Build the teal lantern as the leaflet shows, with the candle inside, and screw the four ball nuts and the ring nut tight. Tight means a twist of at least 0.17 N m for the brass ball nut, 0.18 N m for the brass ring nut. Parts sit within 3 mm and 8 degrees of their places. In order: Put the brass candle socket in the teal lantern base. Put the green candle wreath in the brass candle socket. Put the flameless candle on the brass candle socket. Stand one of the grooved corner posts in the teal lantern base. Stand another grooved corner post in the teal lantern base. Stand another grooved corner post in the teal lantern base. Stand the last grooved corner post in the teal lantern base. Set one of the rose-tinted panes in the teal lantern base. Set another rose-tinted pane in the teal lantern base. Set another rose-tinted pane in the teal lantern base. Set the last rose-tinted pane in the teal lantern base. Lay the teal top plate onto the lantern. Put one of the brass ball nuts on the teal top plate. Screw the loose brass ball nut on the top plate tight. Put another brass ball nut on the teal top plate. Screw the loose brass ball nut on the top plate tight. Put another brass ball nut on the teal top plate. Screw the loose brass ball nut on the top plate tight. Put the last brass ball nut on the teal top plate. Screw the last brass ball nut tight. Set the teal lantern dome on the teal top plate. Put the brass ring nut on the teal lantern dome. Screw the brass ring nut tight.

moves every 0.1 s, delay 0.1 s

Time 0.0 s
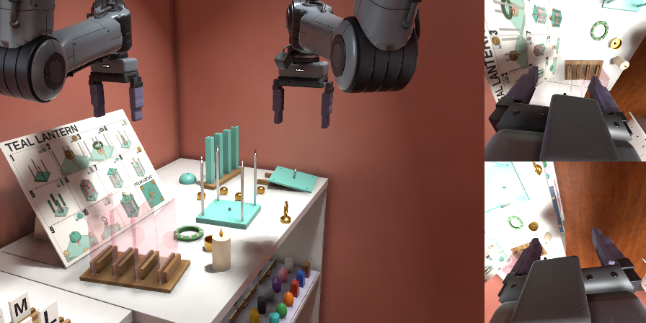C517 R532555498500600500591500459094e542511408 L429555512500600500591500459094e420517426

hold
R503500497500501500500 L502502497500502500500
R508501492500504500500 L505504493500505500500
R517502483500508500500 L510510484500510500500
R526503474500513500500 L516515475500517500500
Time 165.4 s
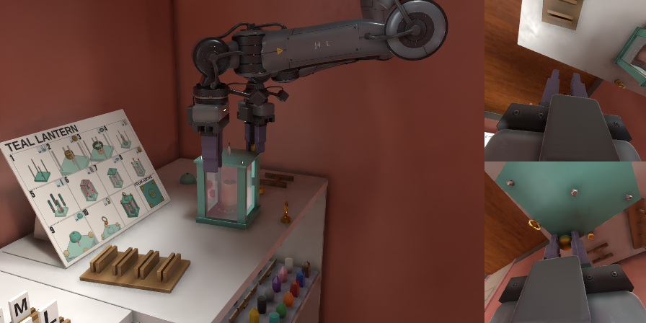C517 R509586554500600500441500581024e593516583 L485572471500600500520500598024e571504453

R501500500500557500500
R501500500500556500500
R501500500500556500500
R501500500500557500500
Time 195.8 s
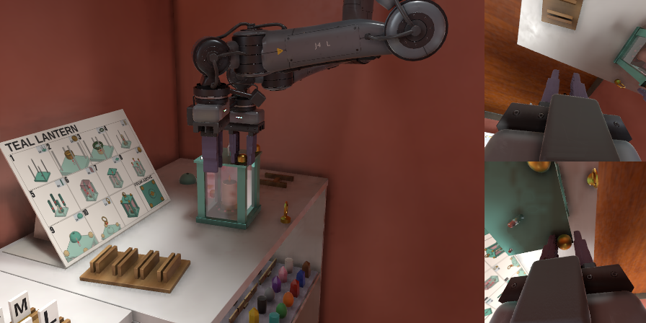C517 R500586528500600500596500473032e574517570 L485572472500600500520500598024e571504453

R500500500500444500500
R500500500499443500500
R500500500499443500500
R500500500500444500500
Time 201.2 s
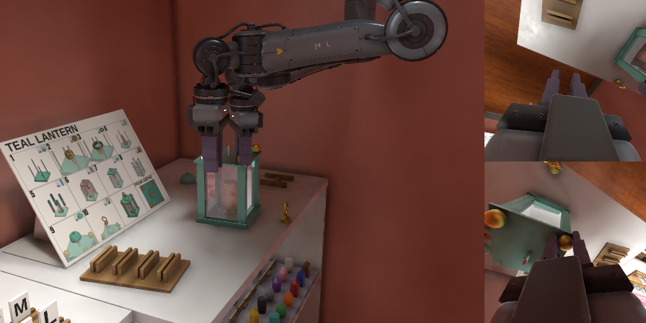C517 R500586528500600500525500403033e573516558 L485572472500600500520500598024e571504453

hold
hold
hold
hold
R500500500500475500500e501503517
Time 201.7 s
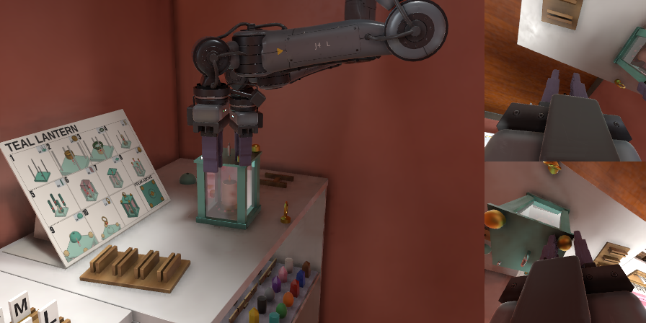C517 R500586528500600500525500403032e573516558 L485572472500600500520500598024e571504453

R500500501500451500500
R500500502500443500500
R500500499500442500500
R501499500500443500500
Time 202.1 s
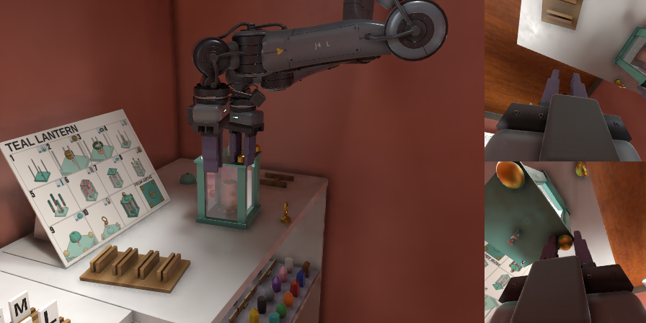C517 R500586528500600500582500443032e573517566 L485572472500600500520500598024e571504453

R501499501499444500500
R500500501499444499500
R500500500500443500500
R500500500500443500500
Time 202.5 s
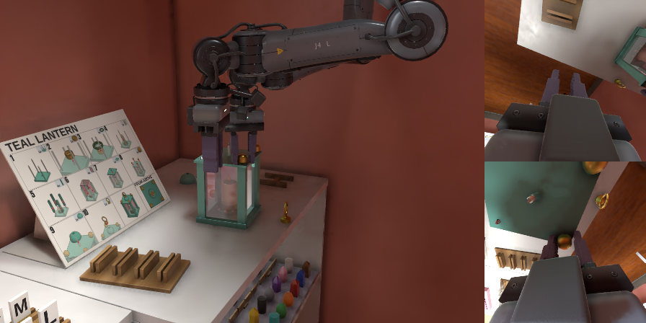C517 R500586528500600500599500516032e575518573 L485572472500600500520500598024e571504453

R500500500499444500500
R499500500499443500500
R500500500500443500500
R499500500500444500500
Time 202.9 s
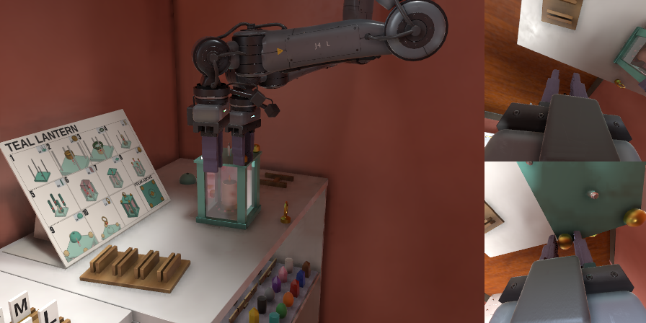C517 R500586528500600500540500592032e576518576 L485572472500600500520500598024e571504453

R500500500500443500500
R500500500500443500500
R500500500500443499500
R500500500500443499500
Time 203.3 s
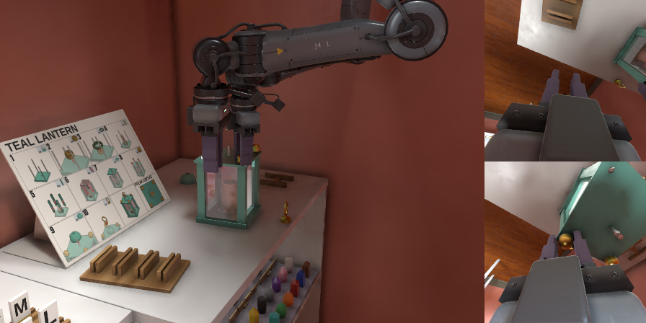C517 R500586528499600500454499589032e574518579 L485572472500600500520500598024e571504453

R500500500500444500500e486499502
R500500500500444500500
R499500500500443500500
R500500499500443499500
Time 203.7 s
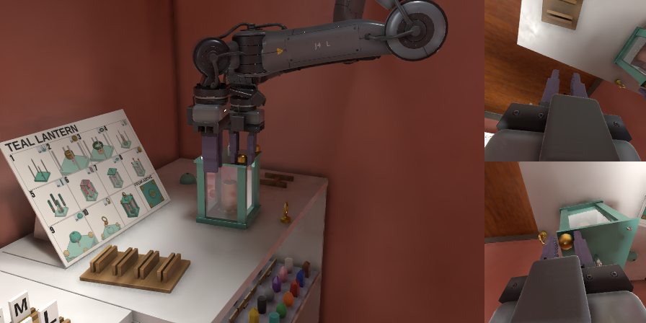C517 R500586528499600500402499521032e568517580 L485572472500600500520500598024e571504453

R500500500500443499500
R500500500500444500500
R500500500500447500482
R500500500500461499500
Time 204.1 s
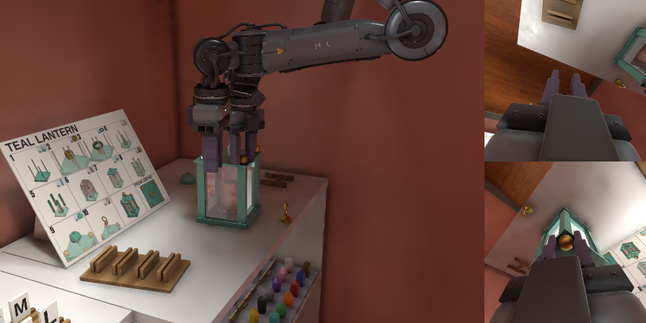C517 R500586528499600500416499446032e558516582 L485572471500600500520500598024e571504453

R500500500500478499500
R501500500500491500500
hold
R500500500500500500500
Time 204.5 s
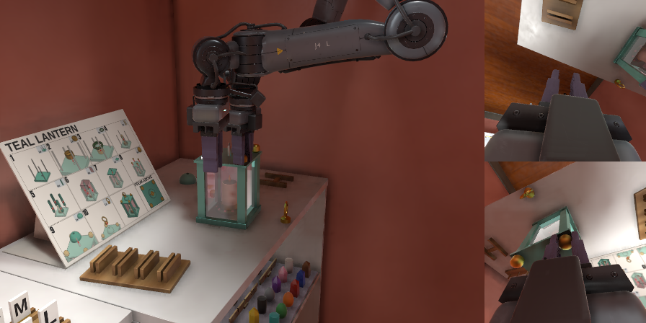C517 R500586528500600500444500417024e552514585 L485572472500600500520500598024e571504453

hold
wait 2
R500501499500525500500e520506489
R500501499500549500500
R500501500500557500500
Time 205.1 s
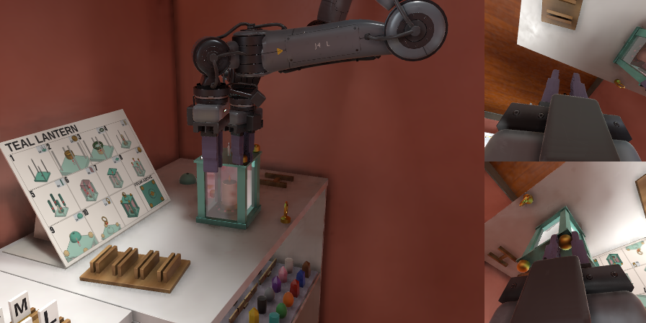C517 R500586528499600500424500435024e555515583 L485572472500600500520500598024e571504453

R501501500499558500500
R501501500499558500500
R501501500499558499500
R501501500499558499500
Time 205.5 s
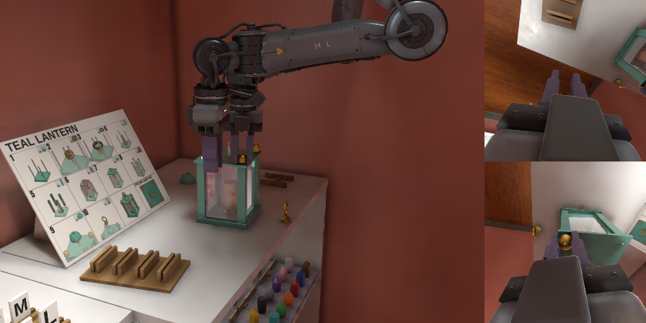C517 R500586528499600500401499516024e566517580 L485572472500600500520500598024e571504453

R501501500500559500500
R501501500500558500500
R502501500499558499500
R502501500499558500500
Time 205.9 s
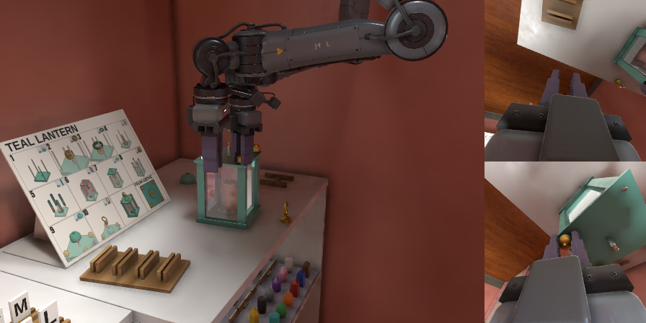C517 R500586528499600500450499587024e572518579 L485572472500600500520500598024e571504453

R502501500500558500500
R502501500500558499500
R502501499499558499500
R502501499499558500500
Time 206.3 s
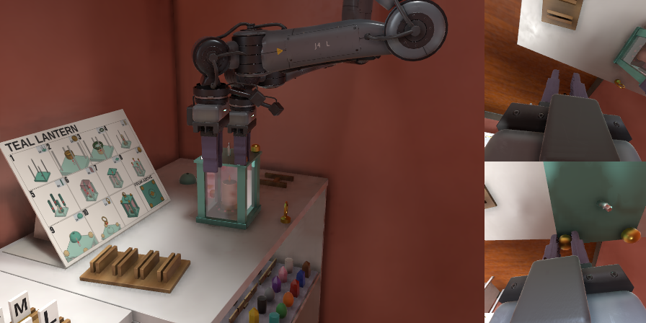C517 R500586528500600501536500593024e575518577 L485572472500600500520500598024e571504453

R502501499500558500500
R502501499500558500500
R502501499499558500500
R502501499499558500500
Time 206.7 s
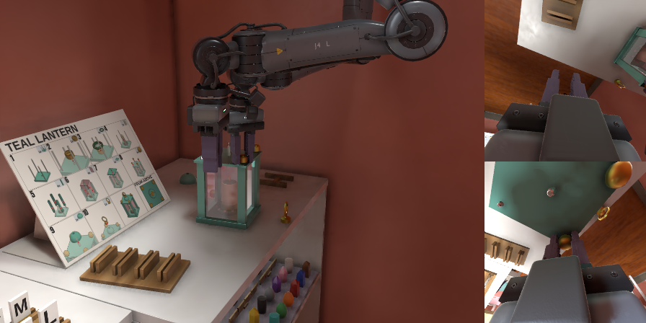C517 R500586528500600501595500531024e575518574 L485572472500600500520500598024e571504453

R501501498499558500500e498499488
R501501498500558499500
R501501498499558500500
R501501498499558500500
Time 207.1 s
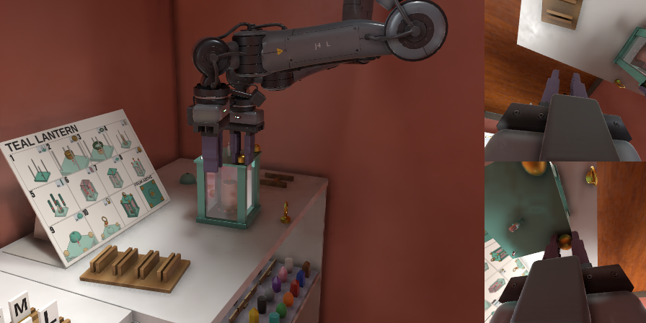C517 R500586528500600501584500446024e574517569 L485572472500600500520500598024e571504453

R501501498500555499514
R501501499500540499508
R501501499499524500500e502498490
R501501499499511500500
